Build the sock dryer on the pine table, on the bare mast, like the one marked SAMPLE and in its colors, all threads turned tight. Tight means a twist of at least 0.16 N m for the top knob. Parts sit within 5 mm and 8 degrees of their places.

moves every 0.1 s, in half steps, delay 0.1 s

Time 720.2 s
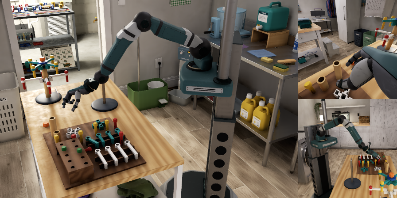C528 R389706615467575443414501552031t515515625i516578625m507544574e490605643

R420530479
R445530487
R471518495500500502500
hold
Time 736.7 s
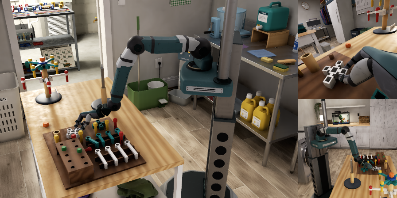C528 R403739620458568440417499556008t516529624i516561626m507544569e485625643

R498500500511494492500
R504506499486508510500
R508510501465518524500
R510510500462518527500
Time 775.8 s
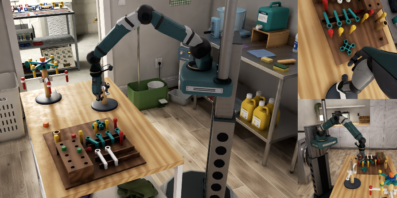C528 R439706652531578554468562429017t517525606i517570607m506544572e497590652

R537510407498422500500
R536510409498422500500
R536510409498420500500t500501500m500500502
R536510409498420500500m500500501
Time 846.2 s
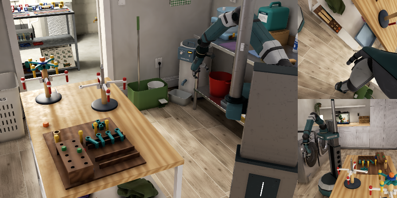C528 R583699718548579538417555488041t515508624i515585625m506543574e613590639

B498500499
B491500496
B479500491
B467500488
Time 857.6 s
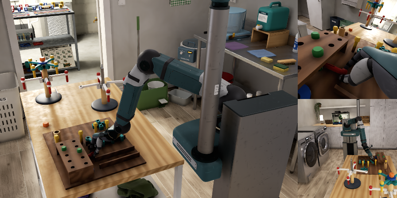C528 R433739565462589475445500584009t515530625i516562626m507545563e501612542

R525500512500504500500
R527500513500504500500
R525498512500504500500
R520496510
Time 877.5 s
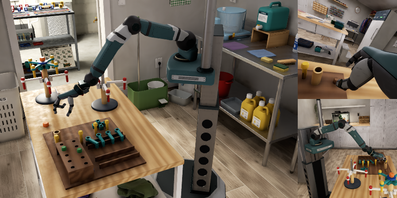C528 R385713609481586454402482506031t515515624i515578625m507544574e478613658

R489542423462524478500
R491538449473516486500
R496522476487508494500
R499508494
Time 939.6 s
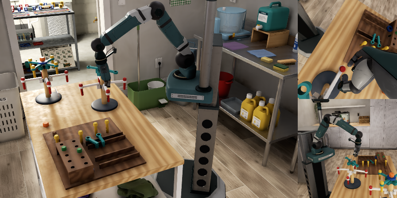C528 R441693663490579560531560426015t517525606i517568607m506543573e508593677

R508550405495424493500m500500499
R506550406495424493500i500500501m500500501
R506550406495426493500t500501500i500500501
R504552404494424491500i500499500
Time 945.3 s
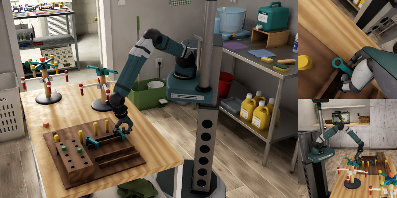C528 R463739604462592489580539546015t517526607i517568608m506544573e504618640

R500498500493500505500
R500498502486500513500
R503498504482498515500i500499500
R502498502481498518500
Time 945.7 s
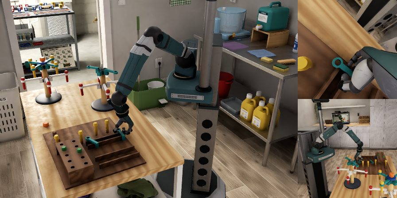C528 R462738604455588482576548543014t517526607i517568608m506544574e506614642

R500498500481498518500
R500498500484500515500
R500498502491500508500
hold
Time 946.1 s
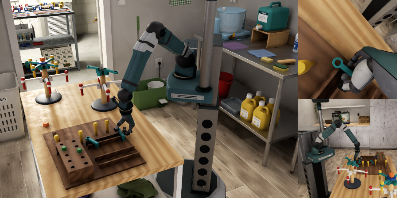C528 R462738603447580472571560537014t517526607i517567608m506544574e509609644

hold
hold
R500502502500496500500
R501504504500494500500
hold
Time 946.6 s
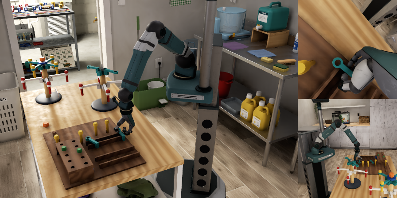C528 R462738603447580471570560539014t517526607i517567608m506544574e508609645

hold
R500500502
Rt501505500i501495500
hold
Ri500495500
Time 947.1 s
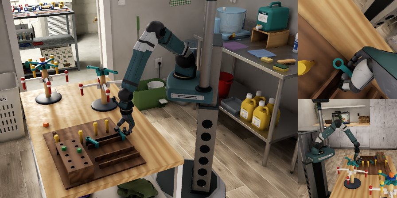C528 R462738604448580471570560539009t518530607i518564608m506544574e508609645

Ri500495500
Rt500501500i501495500
Rt499498499i500499499
Rt500501498i501498498m500500499
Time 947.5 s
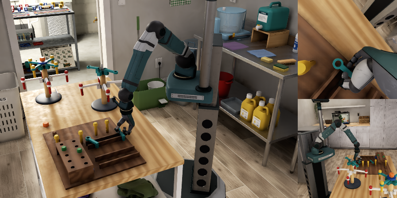C528 R462738604448580471570560539007t518530607i518560608m506544574e508609645

Rt500502498i500498498m500500497
Rt500503499i500496499
Rm500500497
Rm500500497
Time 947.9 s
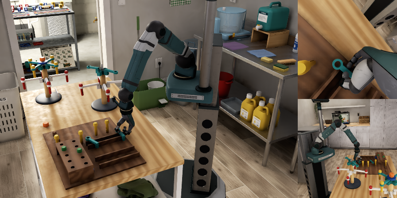C528 R462738604448580471570560539005t518532606i518559608m506544571e508609645

Ri501496498m500500497
Rm500500497
R500488500m500500497
R500466500
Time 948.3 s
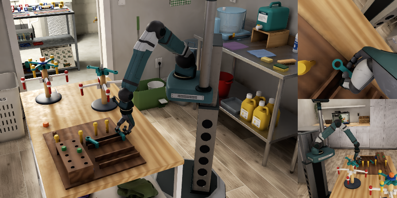C528 R462737604448580471570560539005t518532606i518559608m507544567e509609645

R497446505500506500500m500501498
R494440513500518500500
R488444524500538500500
R480452538500560500500
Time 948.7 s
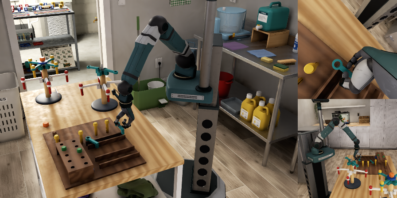C528 R461726607444580478574560529005t518532606i518559608m506545565e512602650

R474460547500572500500
R472464550500578500500
R472464550502578500500
R472462548502578500500
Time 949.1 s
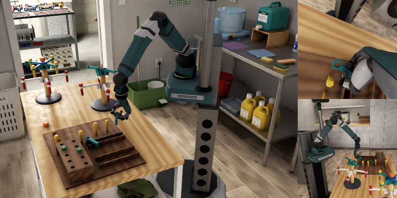C528 R455718618441580511579560487005t518532606i518559608m506545565e512599656

R472464548500578500500
R470466550500578500500
R468464548500578500500
R470464548502578500500
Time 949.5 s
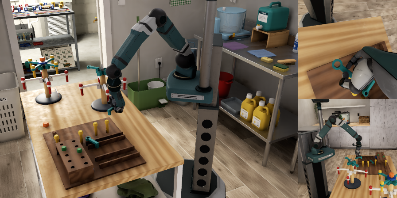C528 R450710630456580541559560446005t518532606i518559608m506545565e510597662

R470466548502578500500
R468466548500578500500
R468466550500578500500
R469466552500578500500
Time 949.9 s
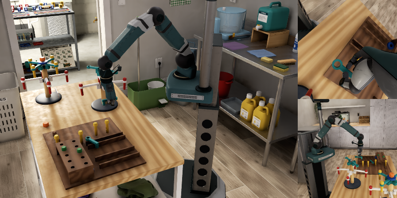C528 R444703641485580559521560423005t518532606i518559608m506545565e508596668

R468466550500578500500
R468466550500576500500
R469466552502576500500
R469466554500578500500
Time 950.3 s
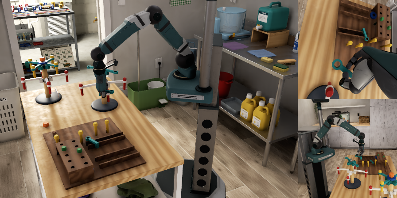C528 R439696651519579558477561424005t518532606i518559608m506545565e505596674

R469468554500578500500
R469468556500578500500
R469466556502576500500
R471466556502576500500
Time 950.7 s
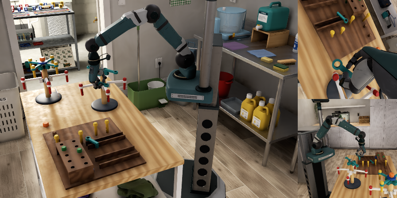C528 R433689663547579539440561449005t518532606i518559608m506545565e503596680

R473466557500576500500
R473468557500578500500
R473468557502576500500
R473470557502574500500
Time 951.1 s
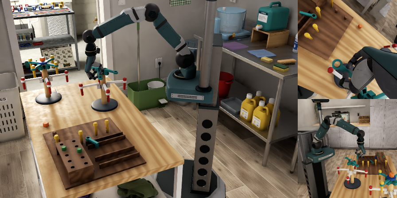C528 R428682673561579508422562489005t518532606i518559608m506545565e502596686

R477472555502572500500
R481476552502570500500
R482484546500560500500
R486498537500546500500
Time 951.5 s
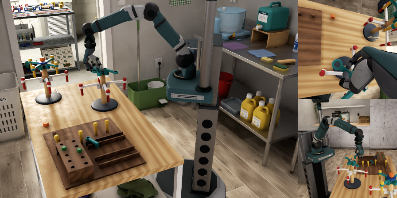C528 R424677683558579479427562528005t518532606i518559608m506545565e502596692

R492504524500528500500
R497502509500512500500
hold
R500500500
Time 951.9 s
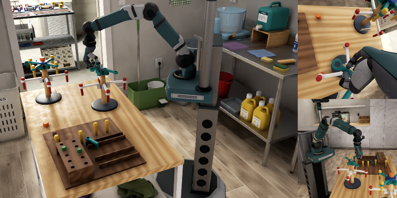C528 R423677686555579472431562538005t518532606i518559608m506545565e502596693

hold
R500506500500500500500
R500516500500500498500
R500522500
R500524502
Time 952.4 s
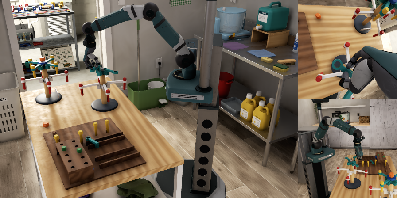C528 R423680686556578472432562538005t518532606i518559608m506545565e500597693

R500518502
hold
hold
hold
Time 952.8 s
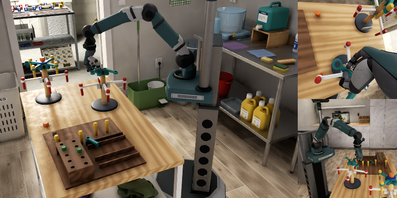C528 R422683686556578472432563538005t518532606i518559608m506545565e500597693

R502506500500502500500i500497498
R500514500t499500499m500500501
R500518502i500498499m500499502
R500516502m500499503
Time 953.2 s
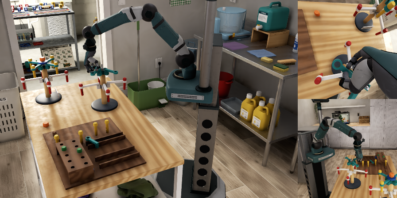C528 R423685686556578471432563538005t517531606i518559607m506544566e499598693

R500510502
Ri500499499m500500502
Rt500499500m500500502
Rm500500502
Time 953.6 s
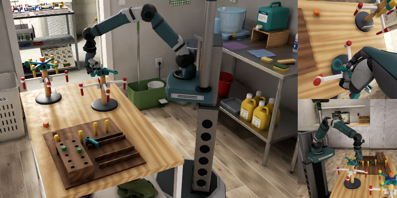C528 R423686686556578471432563538005t517531606i518559607m507544569e499598693

Ri500499500
Rt500501500i500500501m500500499
Rt500499500i500502500
Rt500497500i500504500
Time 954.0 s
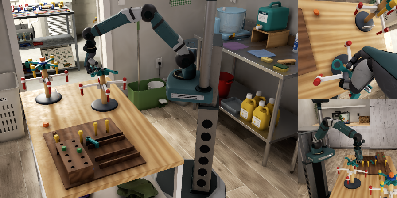C528 R423686687556578471432563538006t517530606i518559608m507544569e499598693

Rt499494501i499507500
Rt500494501i499510500m500500503
Rt500496500m500500504
Ri499504500m500500504
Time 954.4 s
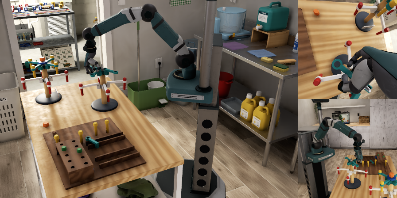C528 R423686687556578471432563538018t517524607i517569607m507543571e499598693

Rm500500503
hold
hold
R487480506
R475460510t500502500
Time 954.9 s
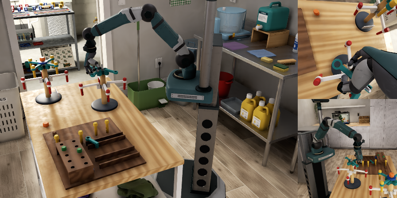C528 R423686687556578471432563538018t517523606i517570608m507543574e499598693

R477450496500496502500t500501500i500499500m500500499
R489454470499486506500t500503500i500497500m499500500
R500478433500472514500t499500500i500499500
R508510405499460518500t500502500i500498500m500500501
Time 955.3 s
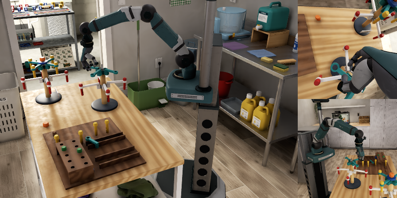C528 R419677684555580475428560534016t517525606i517569608m506543574e500597691

R513532388500454520500t500499500i500499500m501500500
R512542382500452522500t501500500i500499500
R514544380498452525500m500500499
R515544378498450525500m499500500
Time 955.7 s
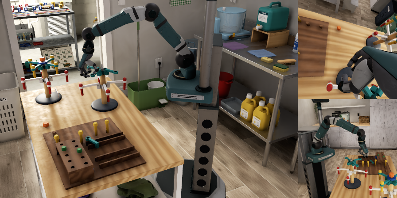C528 R420684661548588492413548506015t517525606i517568608m507543574e504595682

R515546378498450525500t500501500
R515546378498452525500m500500501
R517548377498454525500
R517546377498454525500
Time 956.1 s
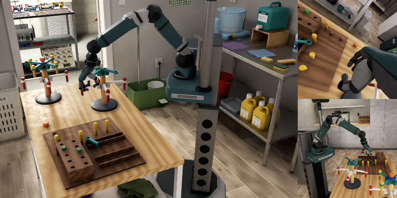C528 R423693637532595506409532473014t518526606i517568608m506543574e505596673

R517546377498454525500
R517548377497456527500
R516552383496460525500
R517556389496462525500
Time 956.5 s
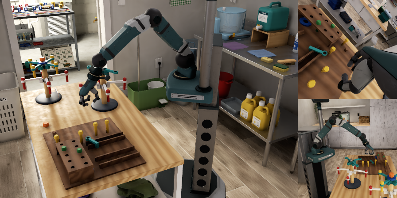C528 R425703612512599512418516444014t518526606i517568608m506543574e504601662

R515564400496466523500
R515572410498470521500
R512582429497478517500
R509586446498484513500
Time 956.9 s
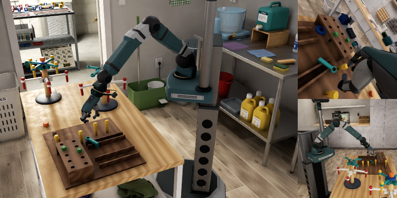C528 R427717593494599511433504426014t518526606i517568608m506543574e501610652

R504576467497490509500
R503560483
R503534495
hold
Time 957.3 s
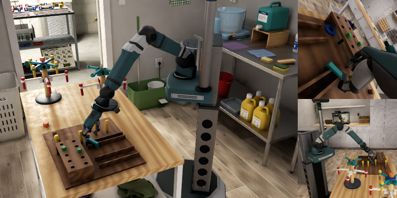C528 R427731587489599510437500422014t518526606i517568608m506543574e498618647

hold
R500500500
R500504500
R498516500
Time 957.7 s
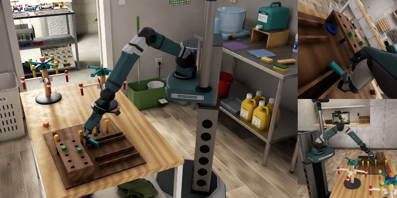C528 R428732587488599509437500422014t518526606i517568608m506543574e497618647

R498528500
R498532502
R500526502
R502516502
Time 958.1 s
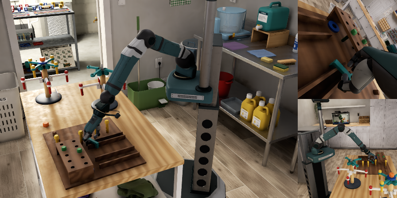C528 R427737587488599510437500422014t518526606i517568608m506543574e496622645

hold
R500500500
Rt500505500i501495500
hold
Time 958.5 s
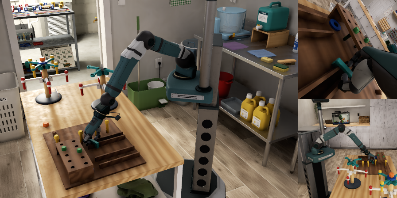C528 R427739587488599509437500422013t518527606i517566608m506543574e495622645

Ri500495500
Rt500502500i500495500
Ri500495500
Rt500502500i501495500
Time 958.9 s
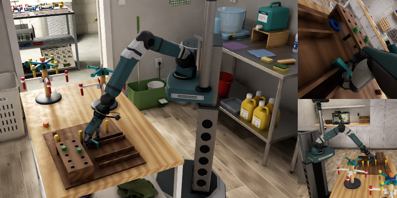C528 R427739587488599509437500422005t518532606i518560608m506543574e496622645

Rt500503500i501495500
Rt500500499i500499499
Rm500500498
Rm500500497
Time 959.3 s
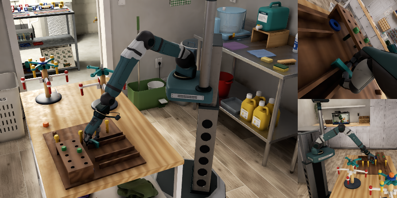C528 R427739587488599509437500422004t517532606i518558608m506543574e496622645

Rt500502500i500498500
Rm500500498
hold
R502500502i500498499
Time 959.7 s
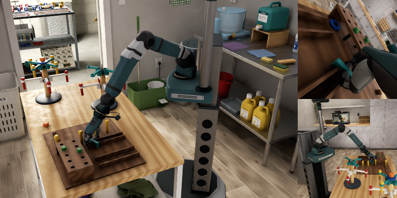C528 R427739587488599509437500422003t517533606i518558608m506543571e496622645

R520498511497508494500
R540498521492516489500
R558498532485524486500
R570500541483530485500
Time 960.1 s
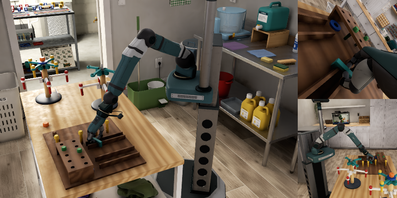C528 R435738591495600505429500429003t517533607i518558608m506543571e498617647

R577500543481532483500
R576500541481530483500
R576500541481530485500
R574502540481528487500
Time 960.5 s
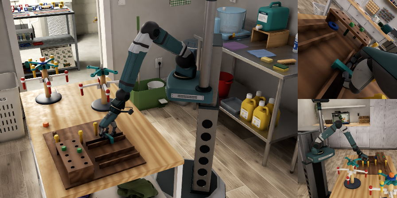C528 R451738599506599490415500447003t517533607i518558608m506543571e503609650

R563502534486518490500
R547502526493508495500
R527502514
Ri500498499
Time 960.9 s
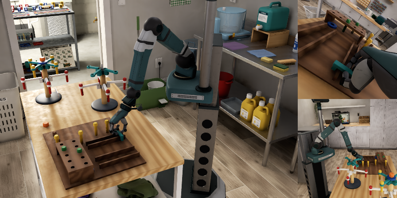C528 R462739604509598483411500455003t517533607i518558608m506543571e506606651

R502500500i500499500
Rt500499500i500501500
Rt500496501i500503500
Rt500494500i500505499
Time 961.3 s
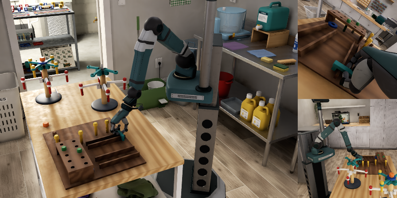C528 R462739604509598483411500455005t517531607i518560609m506543571e506606651

Rt500492501i499509499m500500502
Rt500497499i499507499
Ri499503500m500500503
hold
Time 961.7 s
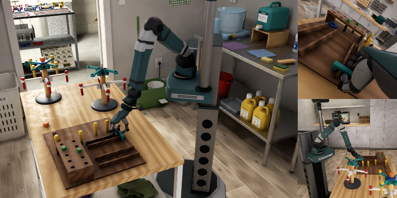C528 R462739604509598483411500454015t517526606i517568608m506543573e506606651

hold
R500476500
R500450500502498500500
R502438500509490503500
R504444497516478507500
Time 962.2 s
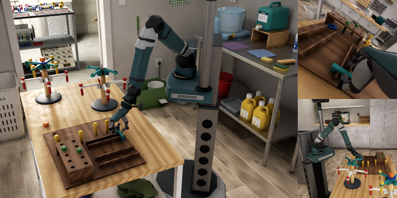C528 R462732604509598484412500453014t517526606i517568608m506543574e510600655

R503462495526462512500
R505482495533448515500
R507496495537442514500
R507500495537438514500
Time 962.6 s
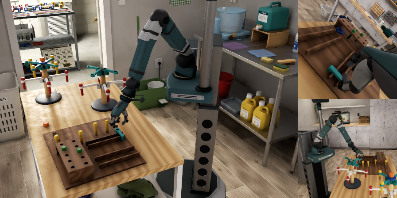C528 R462726604502600505429505429014t517526606i517568608m506543574e514597656

R507502495537434514500
R510504496535432514500
R510506498535432514500
R510506498533430513500
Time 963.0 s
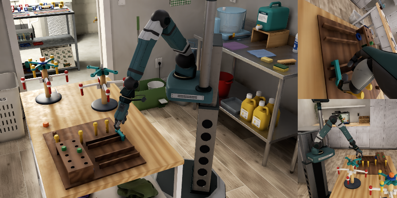C528 R463726604483595528468521408014t517526606i517568608m506543574e515598654

R510506498532428511500
R510506500530428511500
R511506502530428509500
R509506505528428509500
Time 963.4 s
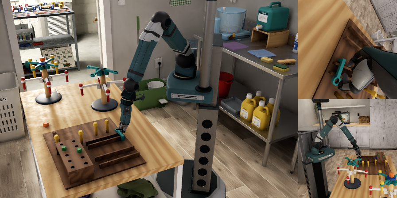C528 R464727605459585534513542410014t517526606i517568608m506543574e515600651

R509506505528426507500
R509506505527426505500
R507504507525426504500
R505504507523426504500
